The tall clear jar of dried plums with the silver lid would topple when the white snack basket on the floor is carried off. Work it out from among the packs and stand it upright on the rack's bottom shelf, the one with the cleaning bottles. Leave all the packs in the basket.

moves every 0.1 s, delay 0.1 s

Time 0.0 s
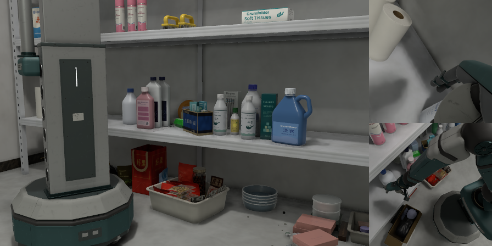C508 R362509810499600500507500600096t515488623i521606624m504606625e361385731

hold
R502500499500501500500
R505501496501503501500
R511503493502505502500
R516505489502508503500
R522507486503511504500
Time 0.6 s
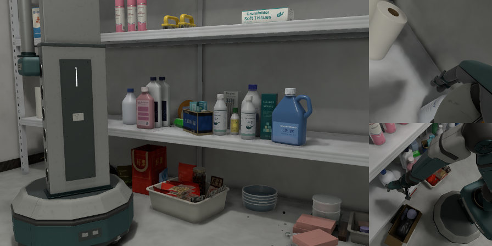C508 R365511808497600502514498599096t515488623i521606624m504606625e362384730

R527508482504514505500
R531509479505516505500
R533510478505517506500
R533510477505517506500
R533510477505517505500
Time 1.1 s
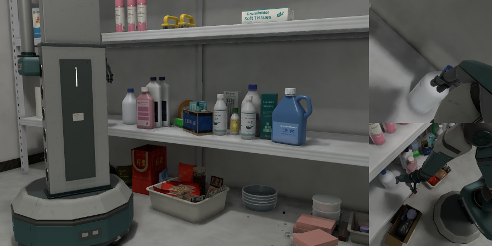C508 R380515798489599513542493591096t515488623i521606624m504606625e369385730

R533510478506517505500
R533510478506517505500
R533510478506517505500
R533510477506517505500
R532510477507517504500
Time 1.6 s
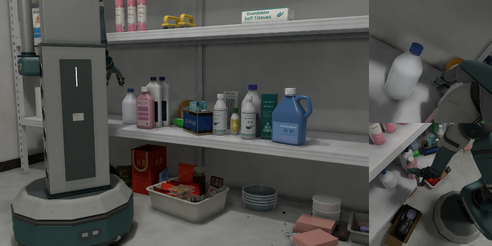C508 R396520787485595527568489573096t515488623i521606624m504606625e379388732

R532510477507517504500
R531510477507517504500
R531510477507517504500
R531510477507517504500
R531510477508517504500
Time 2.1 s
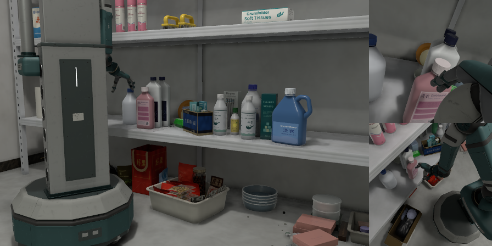C508 R411525777489589544587488547096t515488623i521606624m504606625e391395733

R531510476508517503500
R531509476508517503500
R530509476508516503500
R530510476509516502500
R530510476509516502500
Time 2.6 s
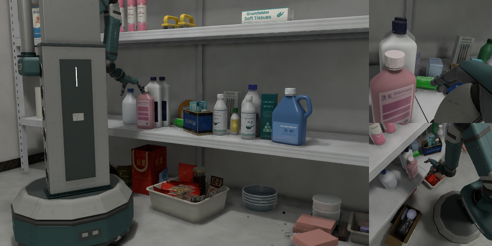C508 R427529765499581559598488518096t515488623i521606624m504606625e406404732

R531510475510517502500
R531510475510517502500
R531511475510516502500
R531510474510516501500
R531510474511516501500
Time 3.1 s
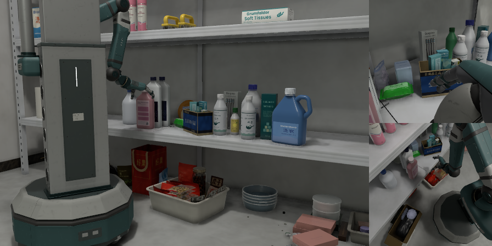C508 R443534754515569571599492487096t515488623i521606624m504606625e420416727

R531511474511515500500
R532511473511515500500
R532511473511515500500
R532510473511514500500
R528509476510512499500
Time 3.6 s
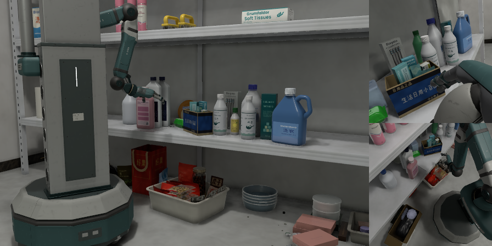C508 R460539741534554577592498461096t515488623i521606624m504606625e431427718

R524508479509510499500
R519506484507508499500
R513504488505506500500
R507503493
R503501497
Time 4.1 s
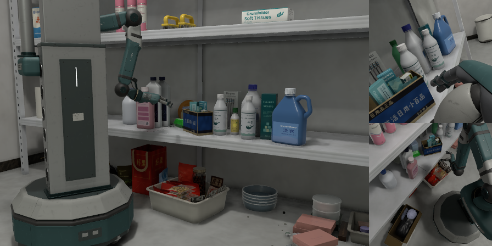C508 R469542734544545578586502450096t515488623i521606624m504606625e435433712

hold
hold
R500500499
R500501499
R500504500e500505500
R500509500e500510500
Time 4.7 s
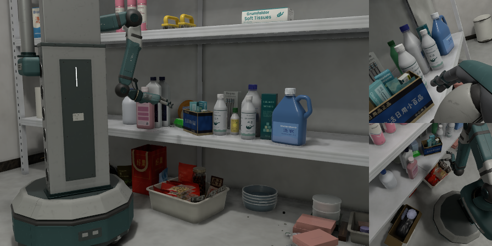C508 R469542734544546577586502449096t515488623i521606624m504606625e435434712

R500514500e500514500
R500517500e500518500
R500521500e501522500
R500523500e501524500
R500524500e501524500
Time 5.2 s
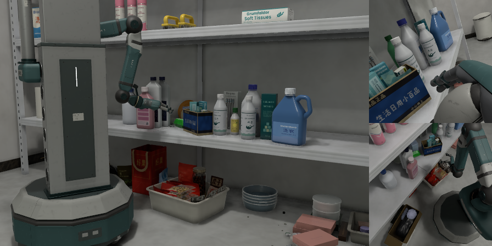C508 R469552734544546577586502449096t515488623i521606624m504606625e436444712

R500522500e500522500
R500520500e500520500
R500518500e500519500
R500518500e500518500
R500518500e500519500
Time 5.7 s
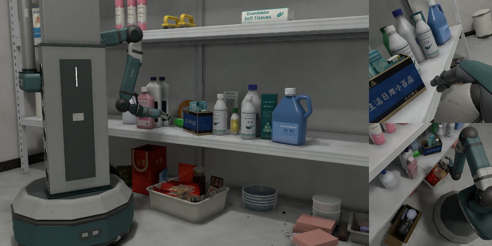C508 R469563734544546577586502449096t515488623i521606624m504606625e436454712

R500517500e500518500
R500515500e500516500
R500515500e500516500
R500516500e500516500
R500516500e500516500
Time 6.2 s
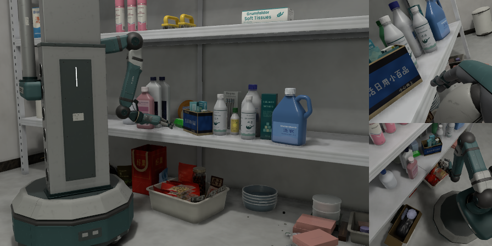C508 R469571734544546577586502449096t515488623i521606624m504606625e436463712

R500515500e499516500
R500517500e499518500
R500519499e499520500
R500522499e500522500
R500521500e500522500
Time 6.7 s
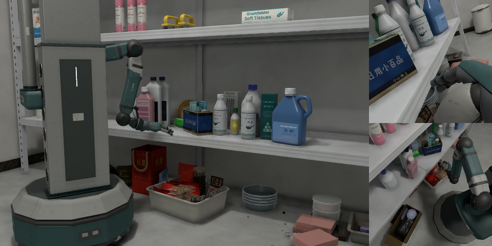C508 R469581734544546577586502449096t515488623i521606624m504606625e436472712

R499520500e500521500
R500519500e500520500
R500519500e500520500
R500519500e500519500
R500519500e500520500
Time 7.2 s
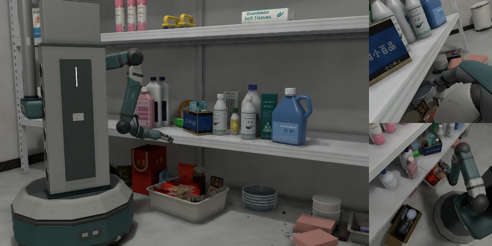C508 R469591734544546577586502449096t515488623i521606624m504606625e436483712

R500519500e500519500
R500519500e500520500
R500517500e499518500
R500519500e500520500
R500519500e500519500
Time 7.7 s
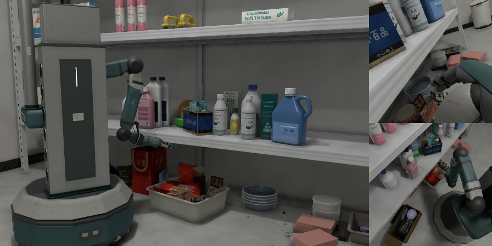C508 R469601734544546577586502449096t515488623i521606624m504606625e436492712

R500519500e500519500
R500518500e500519500
R500517500e500518500
R500515500e499515500
R500511500e498511499
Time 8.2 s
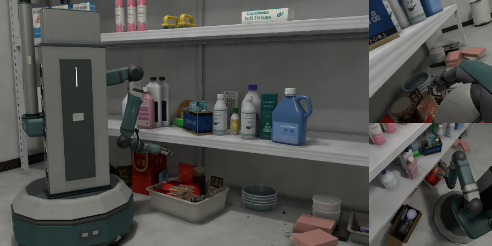C508 R469610734544546577586502449096t515488623i521606624m504606625e435502712

R500506500
R500502500
hold
hold
hold
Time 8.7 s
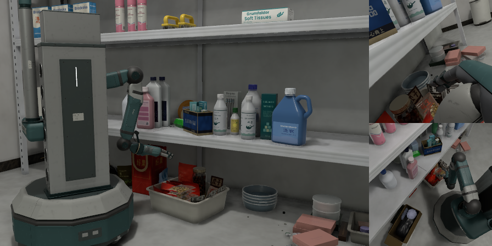C508 R469612734544546577586502449096t515488623i521606624m504606625e435503712

R504503501
R508506503
R514511505500500499500
R520515507
R527520509499500499500
R532524511
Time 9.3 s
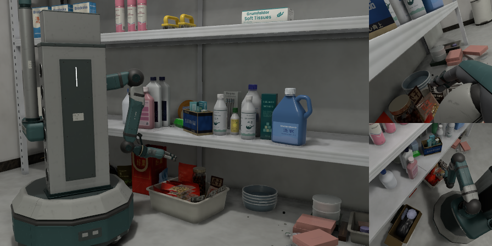C508 R476617737544545577586501450096t515488623i521606624m504606625e436509713

R535525512498499500500
R536525512
R537525512498500500500
R537525512
R537524512498500500500
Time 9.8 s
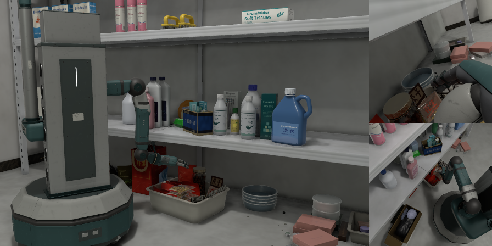C508 R494630744544547577587500451096t515488623i521606624m504606625e438522713

R536523512498499501500
R531519510498499502500
R526514508498500502500
R519510505498500501500
R513507503
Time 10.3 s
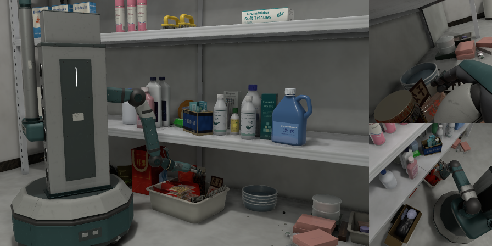C508 R510640750542550576588500452096t515488623i521606624m504606625e437533713

R506503501
hold
hold
R503502503500500500500
R505505506500499500500
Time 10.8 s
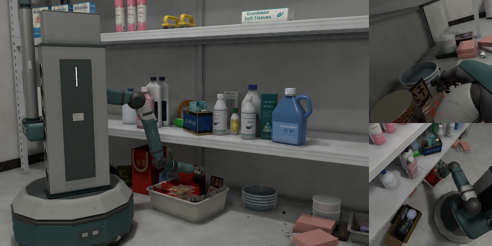C508 R513641751542550576588500452096t515488623i521606624m504606625e437535713

R507508511
R509510514499498501500
R510510516499498501500
R510510515500498500500
R509509514
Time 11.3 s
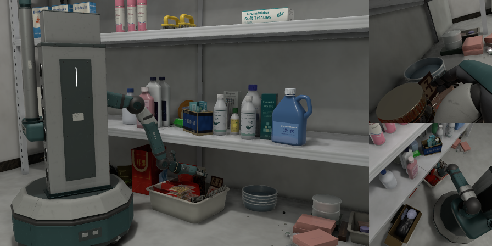C508 R517646757539551576589500454096t515488623i521606624m504606625e436541715

R508509513500499500500
R507508512500499500500
R506508510500499500500
R504506509500499500500
R503505507
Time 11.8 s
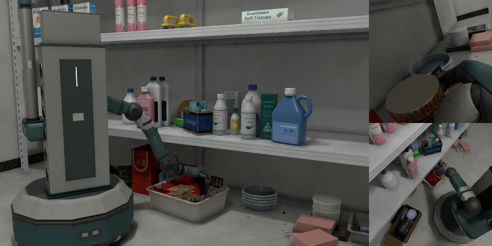C508 R521650764537551578590501457096t515488623i521606624m504606625e432551716

R503502504
hold
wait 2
R500500500t500505501i500495501m500495500
hold
Rt500504501i500493501m500495500
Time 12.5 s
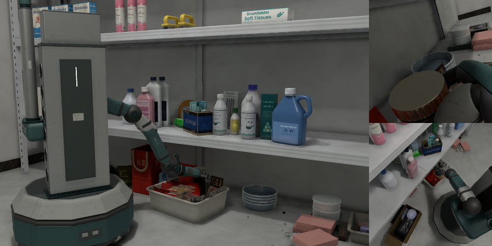C508 R521651765537551578590501457095t515492624i521601625m504603625e432553716

Rt500506500i500494500m500495500
Rt500506500i500495500m500495500
Ri500496500m500495500
Rt500505500i500495500m500495500
Rt500506500i500495500m500495500
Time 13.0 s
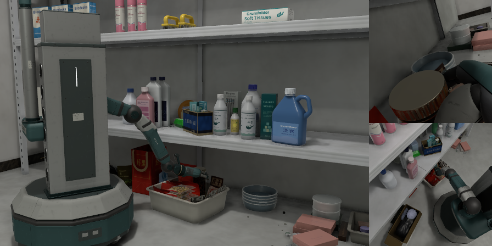C508 R521651765537551578590501457081t515499624i521594625m504596625e432553716

Rt500503500i500496500m500495500
Rt500501500i500501500m500495500
Rt500502500i500499500m499500500
Rt500515501i500492501m500497500
Rt501529499i500483500m500493500
Rt502538496i499477499m501488499
hold
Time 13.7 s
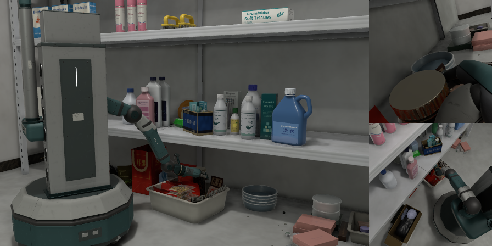C508 R521651765537551578590501457073t515503624i521590626m504592625e432553716

Ri499477498m500487499
hold
Rt501535496
hold
R499497499500500499500
R498492498502500498500
R497484497505502496500
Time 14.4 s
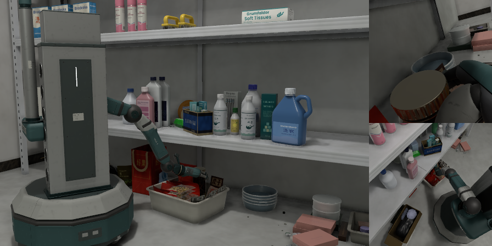C508 R521650765537550578590500457073t514503624i520590625m503592625e432552716

R495474494509503493500
R492468490512503492500
R490465488512504492500
R488466487511503492500
R487467486510503492500t505535496
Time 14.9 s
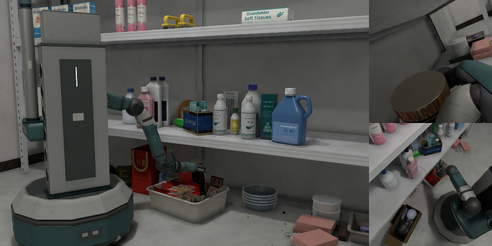C508 R517635759547530583587497451073t513503624i520590625m503592625e435541716

R486467487507502493500
R487465491503501494500
R487465497499499495500
R486467504497498497500t504537495i500476498
R481474510498497502500
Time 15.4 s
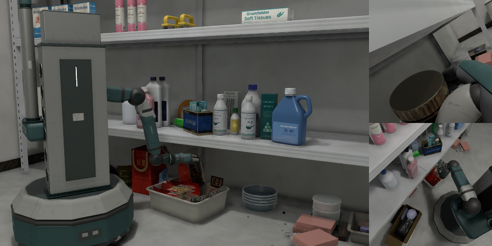C508 R510618755550523584587491451073t513503624i520590625m503592625e437526716

R474484514499496506500
R469492514500496509500
R466497511500496510500
R464497505498497509500
R464497497496497506500
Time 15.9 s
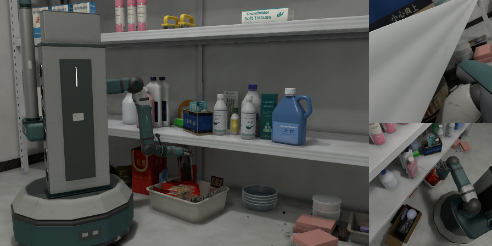C508 R494614760541532586590503456073t513503624i521590625m503592625e434512721

R465496490494498504500
R466497484492498502500
R468497478492499501500
R470498474492500500500
R472495473493500500500
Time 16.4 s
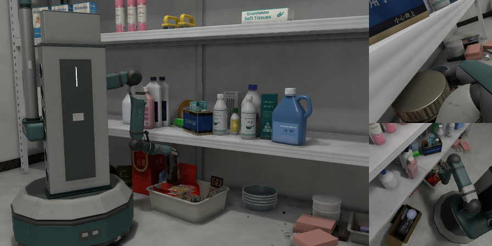C508 R477613750537544582591501458073t513503624i521590625m503592625e433504719

R473490472494501500500
R478479477496501501500
R485467486497501501500
R492457494498500501500
R497454499
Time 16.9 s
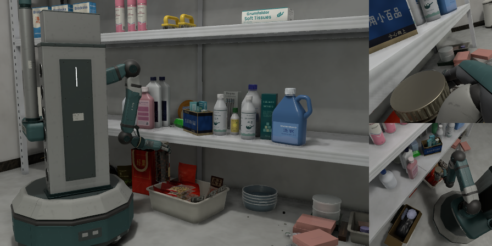C508 R467601740538551577590499456073t512503624i521590625m503592625e429490714

R500453501
R501454502
R501454501
R500454501
R500454500499500500500
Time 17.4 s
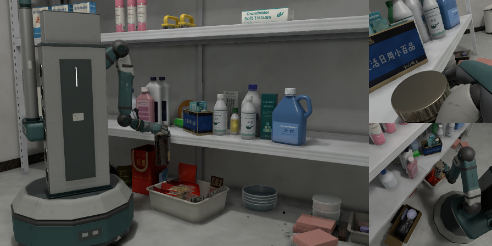C508 R468578741537551577590500457073t513503624i521590625m504592625e415466708

R501454500
R502454500499500501500
R501454499499500501500
R500453498499500501500
R499452496499500502500
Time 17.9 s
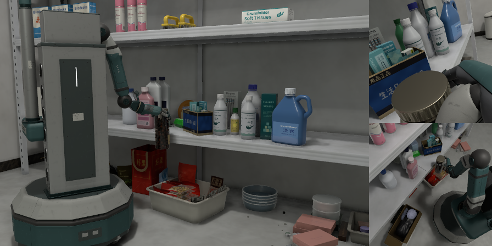C508 R468555740537553576590500457073t513503624i521590625m504592626e392448698

R498454496499501502500
R497458495
R497468496500501501500
R497476497
R498486498
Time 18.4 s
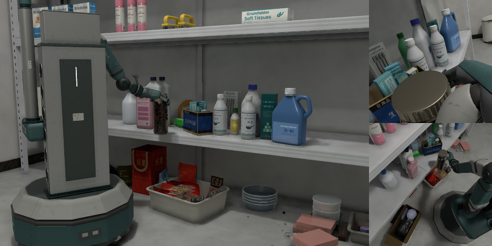C508 R467537738536555576589502455073t513503624i521590625m504592625e371441689

hold
hold
hold
hold
hold
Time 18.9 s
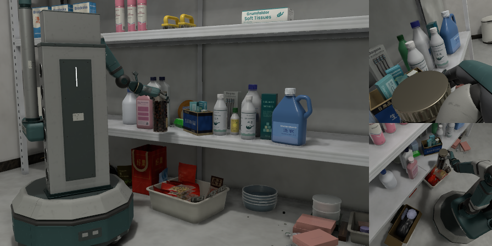C508 R467535738536555576589502455073t513503624i521590625m504592625e369441689

R500498500500500501500
hold
hold
hold
hold
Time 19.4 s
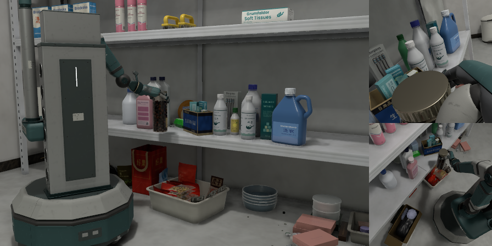C508 R467535738536555576589503455073t513503624i521590625m504592625e369441689

hold
hold
hold
hold
hold
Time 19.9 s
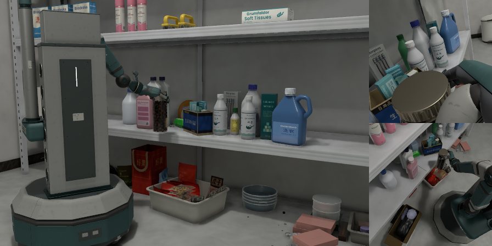C508 R467535738536555576589503455073t513503624i521590625m504592625e369441689

hold
hold
hold
hold
hold
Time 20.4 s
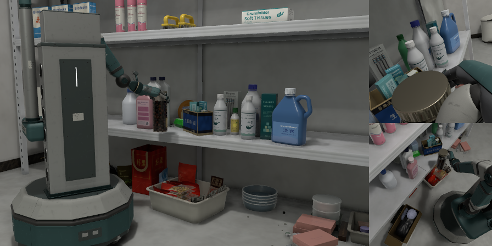C508 R467535738536555576589503455073t513503624i521590625m504592625e369441689

hold
R501499504500499500500
R502499510500498500500
R504500519501496500500
R505500527501495500500
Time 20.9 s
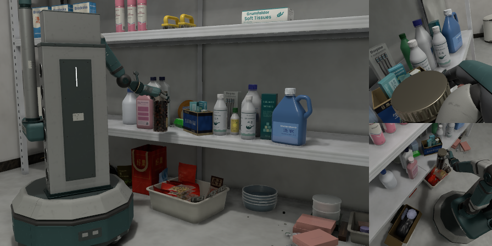C508 R467536742534554577591503458073t513503624i521590625m504592625e371441690

R506500534501494500500
R507499539501493499500
R508499543501493499500
R508499543501493500500
R507499540501494500500
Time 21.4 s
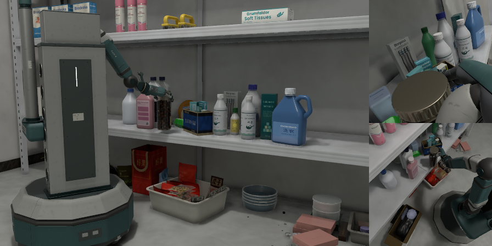C508 R471536762525553581595503469073t513503624i521590625m504592626e380444697

R507499537501494500500
R506499533500495500500
R505500529500496500500
R503501521501497500500
R502504514
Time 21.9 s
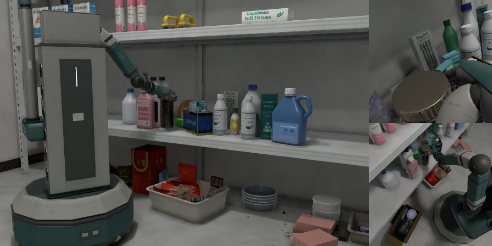C508 R474537778518553583597504476073t513503624i521590625m504592626e386447704

R501506507500499500500
R501508503
R500508500
R499508500
hold
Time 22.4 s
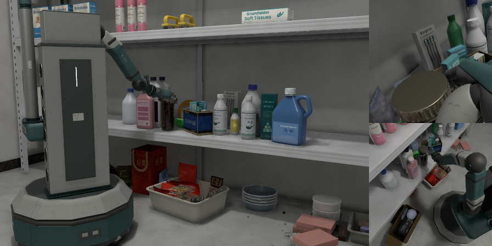C508 R474541781517553583597504477073t513503624i521590625m504592626e389450707

hold
R500500499
hold
R500501500500500500500t503528498i500482499m500490499
Rt501509500i500494500m500497500
Rt499499500i500501500m500501500
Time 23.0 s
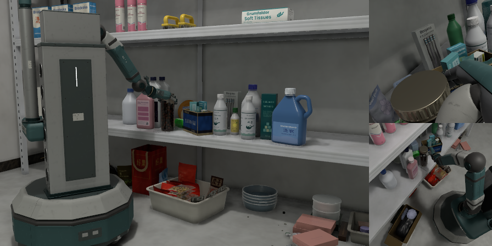C508 R474542781517553583597503477074t514503624i521590625m504592625e390450708

Rt499497500i500503500m500503500
Rt499496500i500505500m500505500
Rt501486498i500516498m500514500
Rt501486497i500513499m500512500
Rt502489498
